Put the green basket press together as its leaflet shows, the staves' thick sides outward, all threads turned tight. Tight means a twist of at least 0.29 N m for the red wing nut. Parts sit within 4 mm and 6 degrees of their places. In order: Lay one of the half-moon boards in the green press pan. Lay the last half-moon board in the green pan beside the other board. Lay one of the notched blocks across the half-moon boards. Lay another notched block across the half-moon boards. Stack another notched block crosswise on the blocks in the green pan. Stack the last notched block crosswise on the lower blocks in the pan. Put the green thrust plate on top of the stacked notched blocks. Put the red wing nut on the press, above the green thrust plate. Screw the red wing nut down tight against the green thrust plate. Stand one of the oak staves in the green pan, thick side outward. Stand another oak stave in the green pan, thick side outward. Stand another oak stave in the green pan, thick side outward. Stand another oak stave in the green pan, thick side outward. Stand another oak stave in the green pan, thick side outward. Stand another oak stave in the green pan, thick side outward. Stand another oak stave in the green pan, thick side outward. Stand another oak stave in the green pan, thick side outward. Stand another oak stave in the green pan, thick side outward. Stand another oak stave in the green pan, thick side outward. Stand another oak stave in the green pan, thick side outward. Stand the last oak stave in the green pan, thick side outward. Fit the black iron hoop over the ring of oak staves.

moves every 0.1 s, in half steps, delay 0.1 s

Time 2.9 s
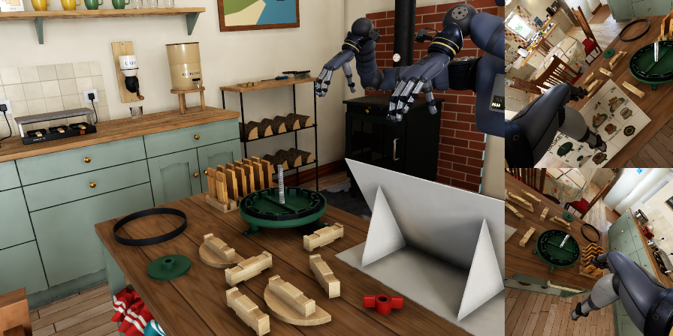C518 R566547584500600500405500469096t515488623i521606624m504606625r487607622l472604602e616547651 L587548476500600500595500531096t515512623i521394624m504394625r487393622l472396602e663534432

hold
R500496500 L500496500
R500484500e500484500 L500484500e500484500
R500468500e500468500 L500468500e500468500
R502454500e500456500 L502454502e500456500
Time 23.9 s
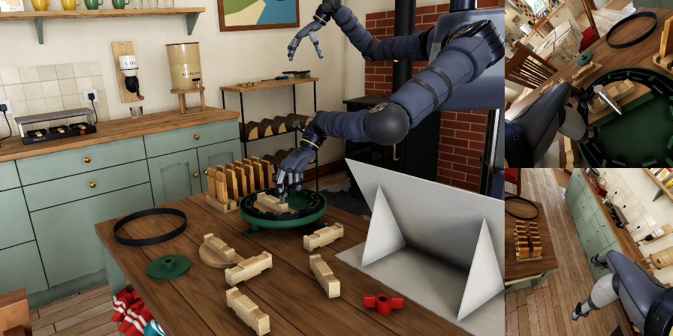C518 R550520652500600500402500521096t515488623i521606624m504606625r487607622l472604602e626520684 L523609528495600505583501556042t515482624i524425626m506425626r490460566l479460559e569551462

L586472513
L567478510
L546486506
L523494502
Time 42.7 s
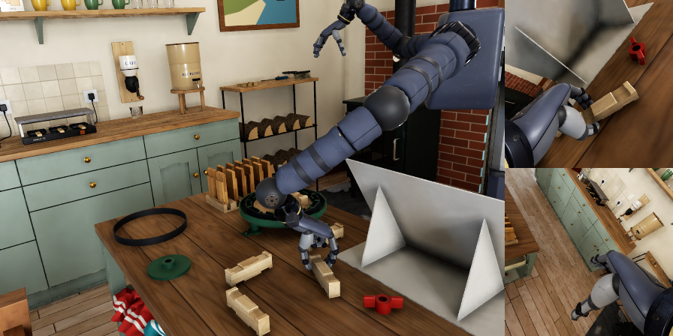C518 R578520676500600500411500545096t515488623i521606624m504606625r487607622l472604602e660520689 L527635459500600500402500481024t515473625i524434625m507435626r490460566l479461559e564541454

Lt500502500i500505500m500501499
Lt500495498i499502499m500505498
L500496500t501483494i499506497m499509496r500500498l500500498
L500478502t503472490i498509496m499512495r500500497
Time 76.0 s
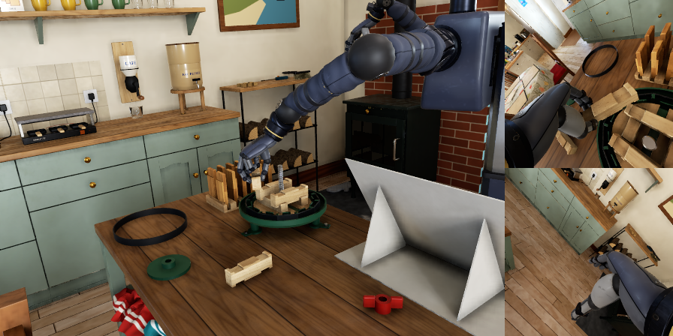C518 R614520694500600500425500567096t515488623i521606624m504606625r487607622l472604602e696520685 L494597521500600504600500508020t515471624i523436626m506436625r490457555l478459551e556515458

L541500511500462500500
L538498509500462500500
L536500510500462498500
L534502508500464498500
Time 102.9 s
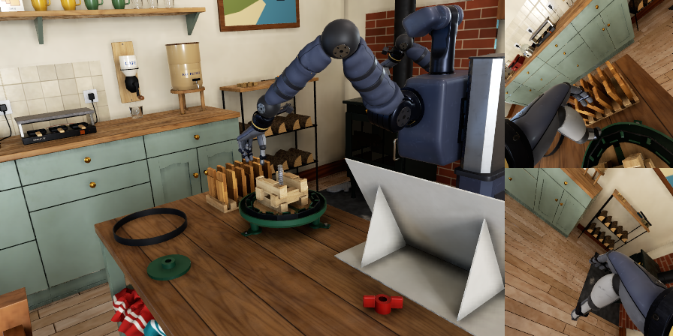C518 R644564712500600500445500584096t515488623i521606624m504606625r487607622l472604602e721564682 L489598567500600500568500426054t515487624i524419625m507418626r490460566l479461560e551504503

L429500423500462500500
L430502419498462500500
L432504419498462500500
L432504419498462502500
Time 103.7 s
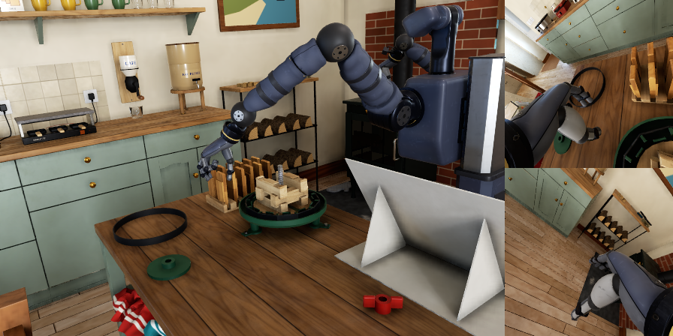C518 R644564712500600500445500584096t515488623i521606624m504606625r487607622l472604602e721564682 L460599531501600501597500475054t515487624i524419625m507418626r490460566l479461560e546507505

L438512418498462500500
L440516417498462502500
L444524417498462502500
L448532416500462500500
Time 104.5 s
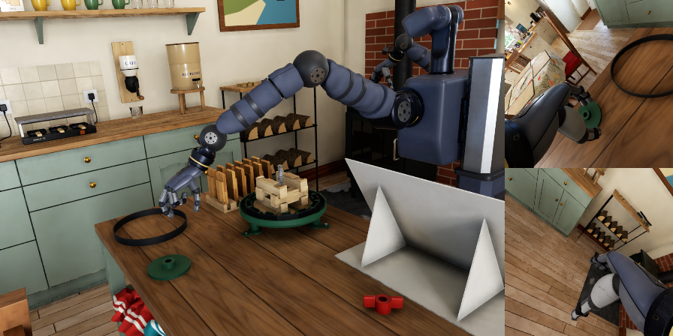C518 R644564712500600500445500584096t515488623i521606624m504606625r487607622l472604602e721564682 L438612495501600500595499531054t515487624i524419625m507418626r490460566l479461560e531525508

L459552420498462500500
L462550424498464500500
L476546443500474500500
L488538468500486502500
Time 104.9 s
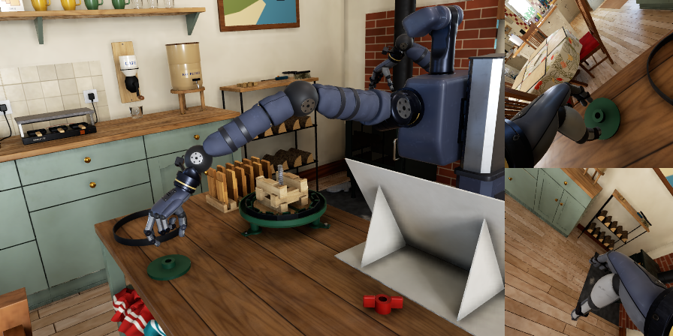C518 R644564712500600500445500584096t515488623i521606624m504606625r487607622l472604602e721564682 L431623480501600500585499553054t515487624i524418625m507418626r490460566l479461560e525544507

L496522487498494502500
L500510498
hold
hold
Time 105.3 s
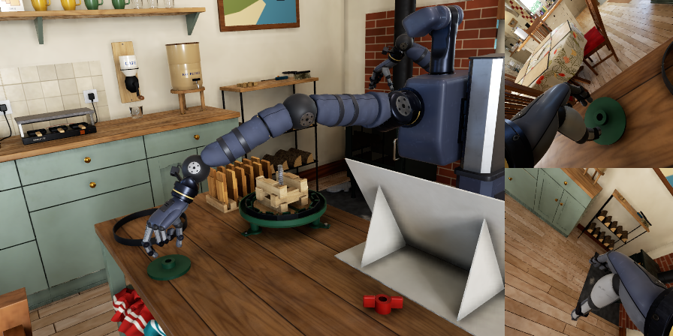C518 R644564712500600500445500584096t515488623i521606624m504606625r487607622l472604602e721564682 L430626478500600500583500555054t515487624i524418625m507418626r490460566l479461560e524548507

hold
L498520500
L498542502
L500550500
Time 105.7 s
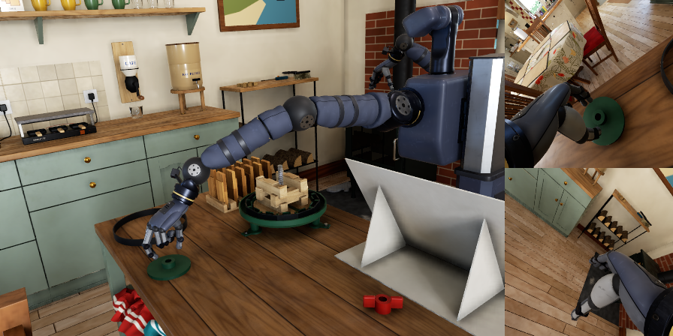C518 R645564712500600500445500584096t515488623i521606624m504606625r487607622l472604602e721564682 L430630479500600500583500555054t515487624i524418625m507418626r490460566l479461560e524552506

L498542500
L500524498
hold
hold
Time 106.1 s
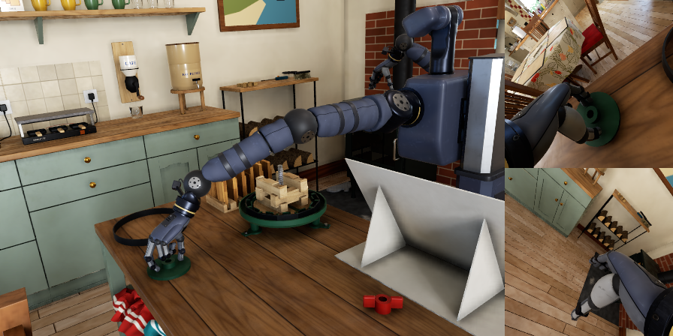C518 R644563712500600500445500584096t515488623i521606624m504606625r487607622l472604602e721564682 L430636478500600500583500555054t515487624i524418625m507419625r490460566l479461560e524558505

hold
L500502500t500494500i500504500m500504500
L500504500t500486500i500512500m500512500
Li500512500m500512500
Lt500488500i500513500m500512500
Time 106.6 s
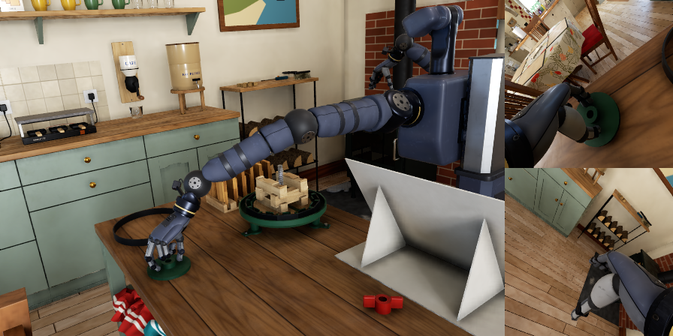C518 R645564712500600500445500584096t515488623i521606624m504606625r487607622l472604602e721564682 L430636478500600500583500555039t515480625i524426626m507426626r490460566l479461560e524558505

Lt500496499i499503499m500503499
Lt502483495i499507498m499507497r500500498l500499498
Lt503471489i498512496m499512494r500500497l501500497
Lt504467487i498514495m499514494l501499497
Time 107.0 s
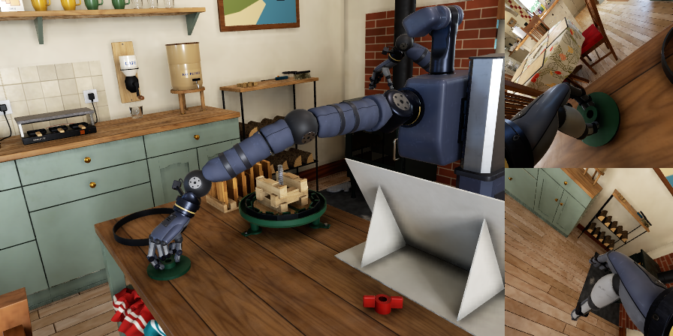C518 R645564712500600500445500584096t515488623i521606624m504606625r487607622l472604602e721564682 L430636479500600500583500555028t515475624i524432625m506432625r490460565l478461559e524558505

Lt503467487i498517495m500516494r500500497l501499497
Lr500500497
L500498498l500500498
L498486500m499516494r500500497l500500498
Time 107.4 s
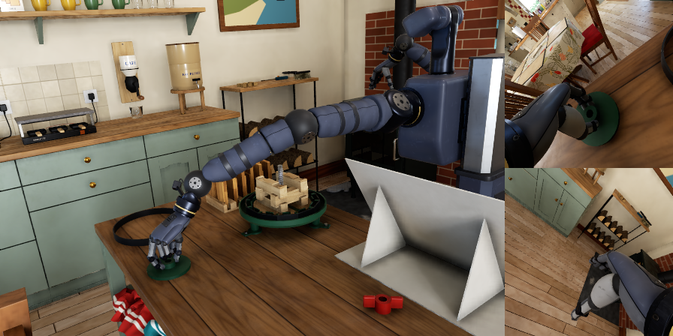C518 R645564712500600500445500584096t515488623i521606624m504606625r487607622l472604602e721564682 L430636478500600500583500555026t516473624i525433625m507432625r490460561l479460555e524558505

L498470500
L498448502500502500500m499517493r500499497l500499498
L500426502
L502422502
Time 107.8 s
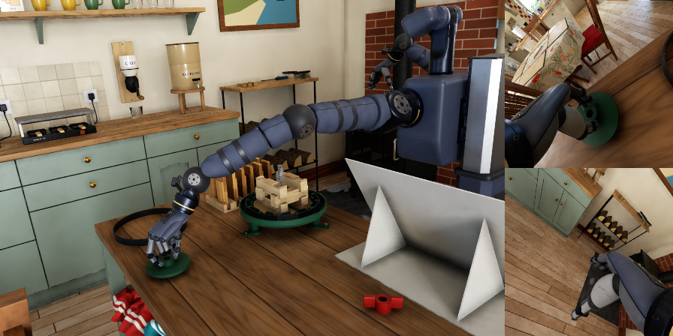C518 R644563712500600500445500584096t515488623i521606624m504606625r487607622l472604602e721564682 L430631478501600500584499555026t515473624i525433625m506431625r491459558l479459553e524550506

L502438500r499499499l500499498
L502466500
L500486500
Lr500499499
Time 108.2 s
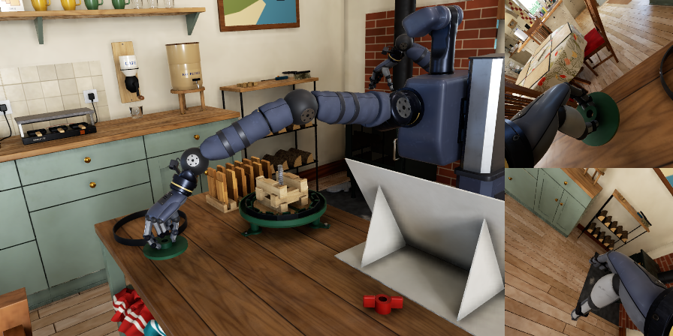C518 R644563712500600500445500584096t515488623i521606624m504606625r487607622l472604602e721564682 L430621478501600500584500555025t515473624i525433625m506432625r490458557l478458551e525545507

hold
hold
hold
L502492502
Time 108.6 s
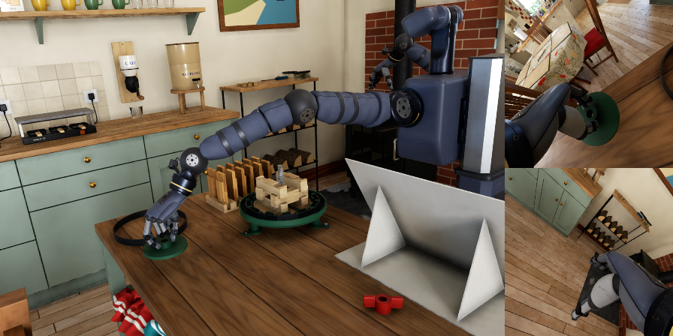C518 R644563712500600500445500584096t515488623i521606624m504606625r487607622l472604602e721564682 L430621478501600500584500555025t515473624i525433625m506432625r490458556l478458551e525545507

L502490502
hold
hold
hold
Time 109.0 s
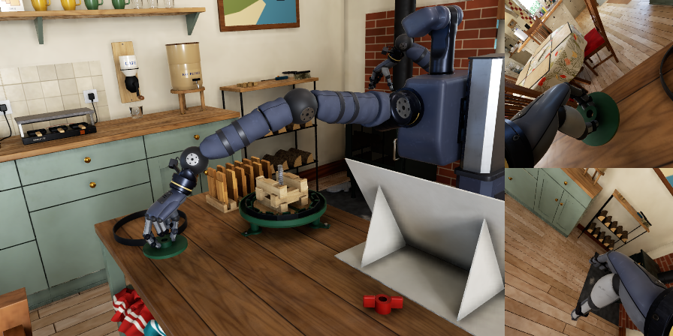C518 R644563712500600500445500584096t515488623i521606624m504606625r487607622l472604602e721564682 L430620478501600500584500555025t515473624i525433625m506431625r490458556l478458551e525544507

hold
R502496502 L502490502
R502488502e500486500 L502482502e500484502
R502478502e502474500 L502468502e500472502
R504466499e500466500 L502456500e500464500
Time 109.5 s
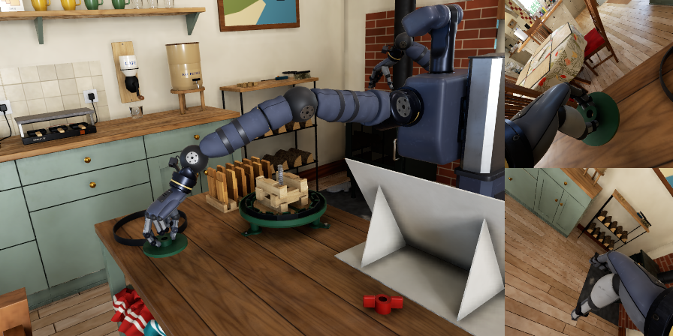C518 R644561712500600500445500584096t515488623i521606624m504606625r487607622l472604602e721561682 L430618479501600500584500555025t515473624i525433625m506431625r490458556l478458551e525541507

R504456499e496462501 L502448500e502458500
R502454502e496458501 L502446500e500454500
R502456502e500458500 L502450500e500454500
R502456502e500456500 L502450502e500454500
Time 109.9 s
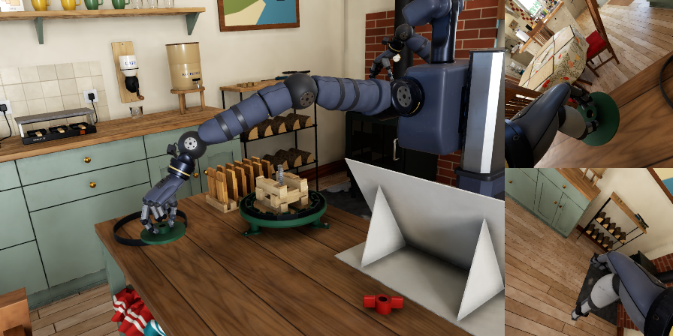C518 R644551712500600500445500584096t515488623i521606624m504606625r487607622l472604602e720552682 L430608478501600500584500555025t515473624i525433625m506431625r490458556l478458551e525532507

R504456501e500456500 L502450502e500454500
R504458501e500458500 L502450502e500454500
R502458500e502456500 L502450500e500456500
R502458500e500456500 L502450500e500456500
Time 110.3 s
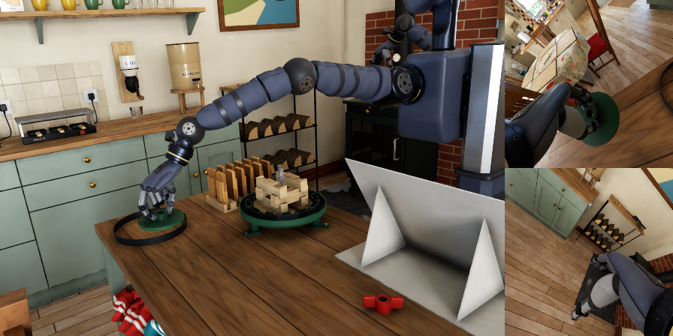C518 R644542712500600500445500584096t515488623i521606624m504606625r487607622l472604602e720543682 L430599478501600500584500555025t515473624i525433625m506431625r490458556l478458551e525523507

R504458501e500458500 L502450500e500456500
R504458501e500458500 L502450502e500456500
R502462502e500460500 L502454502e500458502
R502464502e500462500 L502456502e500460500
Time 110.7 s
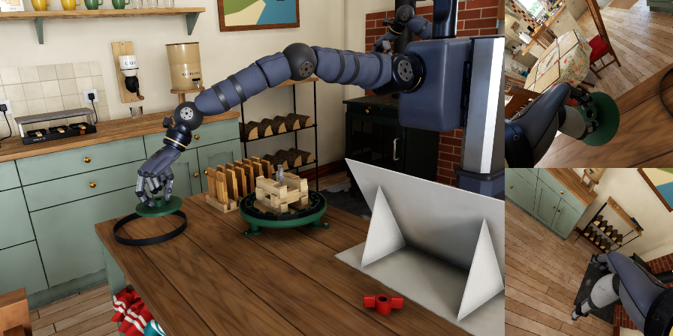C518 R644533712500600500445500584096t515488623i521606624m504606625r487607622l472604602e720534683 L430590478501600500584500555025t515473624i525433625m506431625r490458556l478458551e525514507

R502464502e500462500 L500456502e500460500
R504456499e500458500 L502450502e500456500
R504460499e500460500 L502454500e500458500
R504462501e502460500 L502454500e500458500
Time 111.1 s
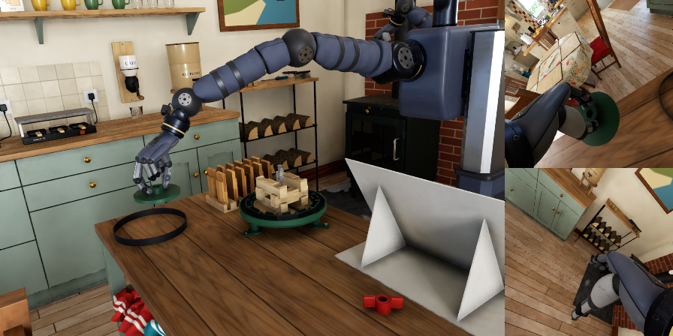C518 R644524712500600500445500584096t515488623i521606624m504606625r487607622l472604602e720526682 L430581478500600500584500555025t515473624i525433625m506431625r490458556l478458551e525505507

R502466502e504460497 L502458502e498460500
R502474502e506466497 L502466502e498466500
R504488501 L502480502e498482500
R504496501 L502490502
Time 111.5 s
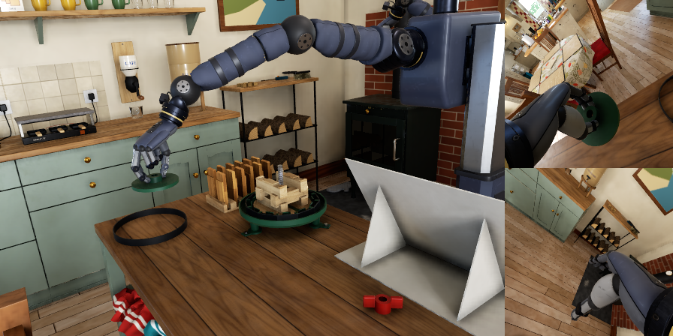C518 R644519712500600500445500584096t515488623i521606624m504606625r487607622l472604602e721519682 L430575479501600500584500555025t515473624i525433625m506431625r490458556l478458551e525499507

hold
hold
hold
hold
B500500503
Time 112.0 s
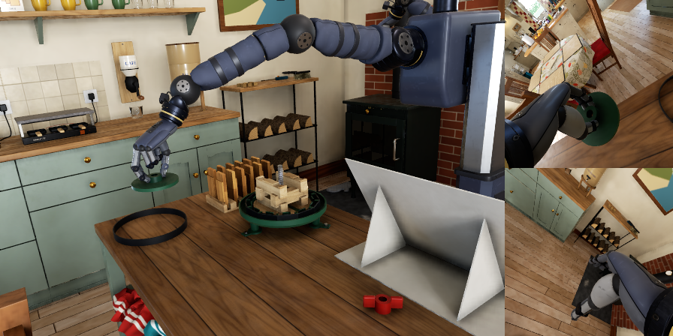C518 R644518712500600500445500584096t515488623i521606624m504606625r487607622l472604602e721519682 L430576479501600500584500555025t515473624i525433625m506431625r490458556l478458551e525499507

B500500510
B500500522
R500500500 L503494495 B500500535
B500500546
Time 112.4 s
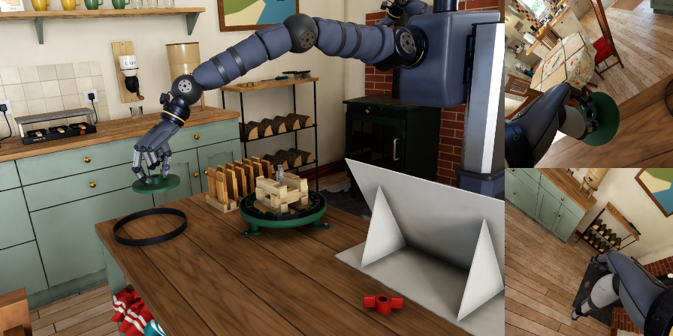C518 R638519712500600500442500581096t515488623i521606624m504606625r487607622l472604602e714519686 L434575469501600500581500558025t515473624i525433625m507431625r490458556l478458551e528499499

B500500555
L502494498 B500500562
R502500500 L504492497500498502500 B500500569
L504492499 B500500574
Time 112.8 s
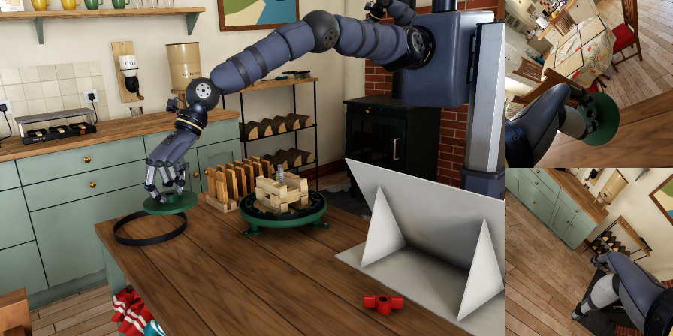C518 R612519707500600500429500570096t515488623i521606624m504606625r487607622l472604602e690519695 L452575433501600500570500571025t515473624i525433625m507431625r490458556l478458551e541499477

L504492499500500500500 B500500577
R502498502 B500500579
B500500579
B500500577
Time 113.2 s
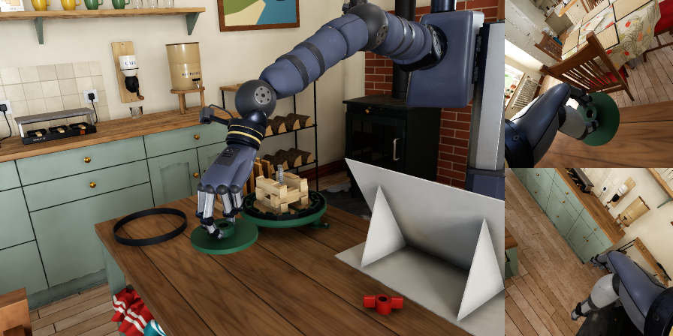C518 R579518693500600500415500552096t515488623i521606624m504606625r487607622l472604602e657519699 L487575389500600500552500586025t515473624i525433625m507431625r490458556l478458551e564499453

B500500573
B500500568
L501492504 B500500560
B500500551
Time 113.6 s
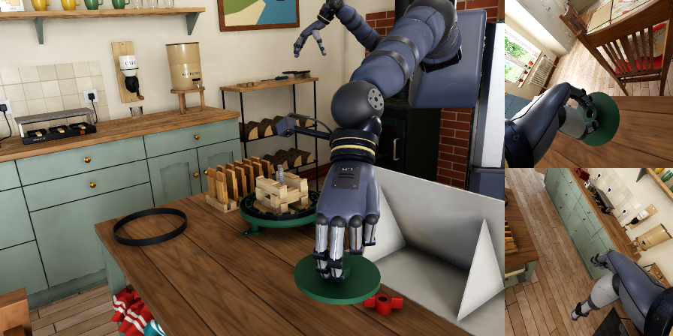C518 R552518674500600500405500533096t515488623i521606624m504606625r487607622l472604602e629519697 L527575358500600500532499595025t515473624i525433625m507431625r490458556l478458551e587499437

L499492504 B500500541
R503502506 B500500531
L499492504 B500500520
R503500508 L499492506
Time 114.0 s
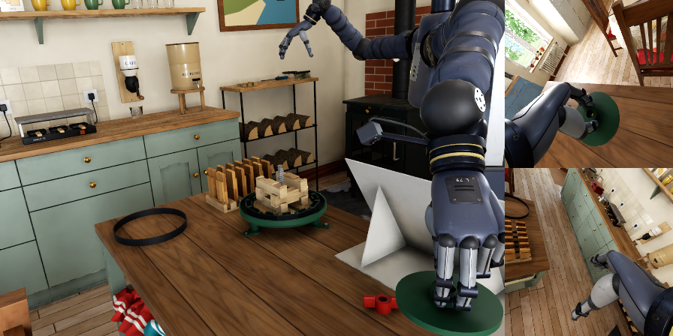C518 R540518661500600500402500522096t515488623i521606624m504606625r487607622l472604602e615519694 L551576345500600501521499598025t515473624i525433625m506431625r490458556l478458551e599499431

R503500508 L497492507t505469488i497517494r500499500
L497490505
hold
hold
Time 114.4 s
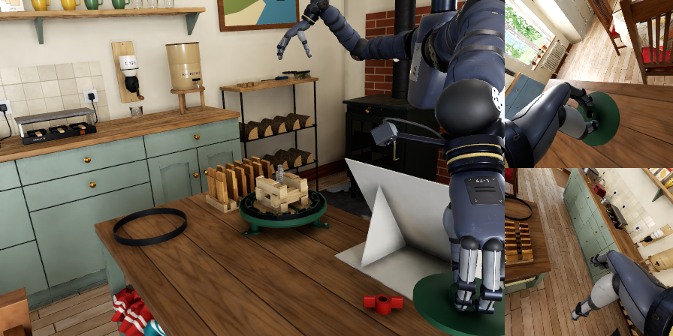C518 R540518661500600500402500521096t515488623i521606624m504606625r487607622l472604602e616519694 L552575345500600500521500598025t516473624i525434625m506432625r490457556l478458551e599499431

hold
hold
Le508502497
Le515508491
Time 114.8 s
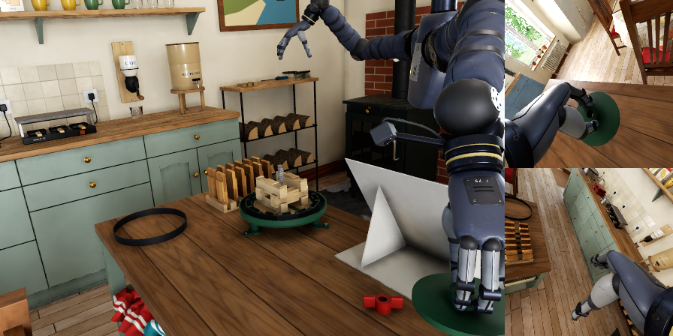C518 R540518661500600500402500521096t515488623i521606624m504606625r487607622l472604602e616519694 L552575345500600500521500598025t516473624i525434625m506432625r490457556l478458551e600499431

Le519510491
Le519510492
hold
Le517512493
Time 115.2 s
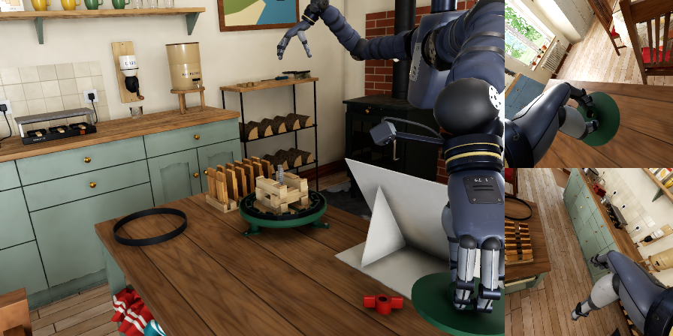C518 R540518661500600500402500521096t515488623i521606624m504606625r487607622l472604602e616519694 L552575345500600500521500598025t516473624i525434625m506432625r490457556l478458551e603502430

Lt502468488
Le515514493
hold
Le515514495
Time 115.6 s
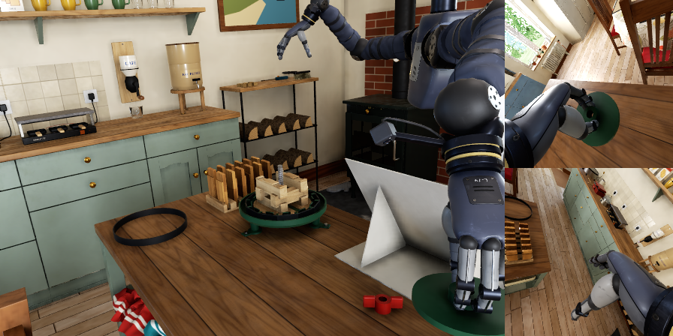C518 R540518661500600500402500521096t515488623i521606624m504606625r487607622l472604602e616519694 L552575345500600500521500598025t515473624i525434625m506432625r490457556l478458551e606505428

hold
Le511514496
hold
Le508510497
